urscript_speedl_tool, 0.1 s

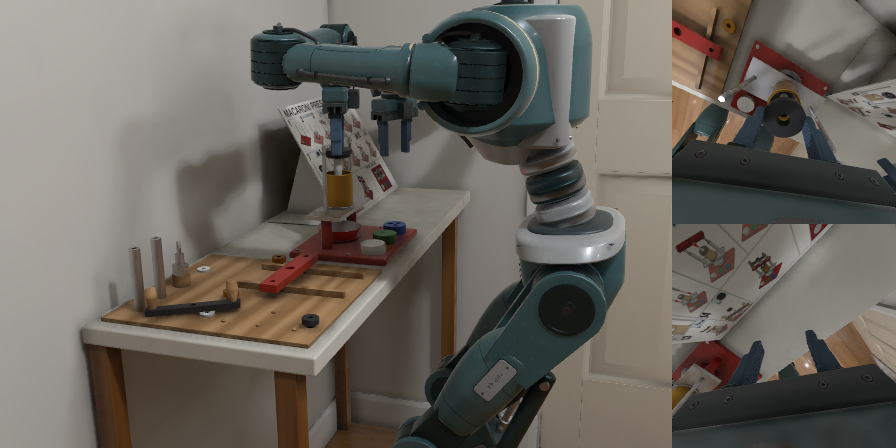R 130 303 1795, 0 100 0, 76 0 65, 59. L -4 249 1525, 0 100 0, 8 0 100, 53. Base. Camera 455, -1 26 97, 100 3 0

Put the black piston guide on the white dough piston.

speedl(in_tool([0.000, 0.000, 0.000, 0.00, 0.00, 0.00]), a=5) # right
rq_move(118) # right
speedl(in_tool([-0.001, 0.001, 0.040, -0.01, 0.04, 0.00]), a=5) # left
rq_move(155) # left
set_base([0.000, 0.000, 0.00])
